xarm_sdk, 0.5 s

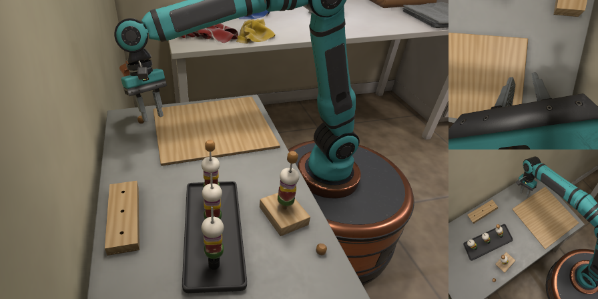R 687 314 107, -19 25 -95, 81 59 0, 36. Camera 397 1142 660, 8 -78 -63, -100 -9 0
arm.set_servo_cartesian([686.7, 314.5, 106.7, -179.9, -18.1, 126.3])
arm.set_gripper_position(276)

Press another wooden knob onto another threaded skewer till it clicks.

arm.set_servo_cartesian([754.2, 220.3, 59.3, -180.0, -17.7, 108.7])
